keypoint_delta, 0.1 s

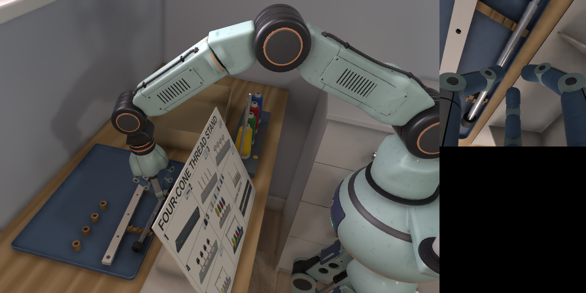R -91 673 659, 23 97 5, 95 -22 -21, 23, tips 0 -19 146, 17 10 146, -16 10 146. Base. Camera 751, 6 61 79, 99 -10 0

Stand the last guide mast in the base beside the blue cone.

R500505499495501502504499500t500500500i500500500m500500500 B500500500
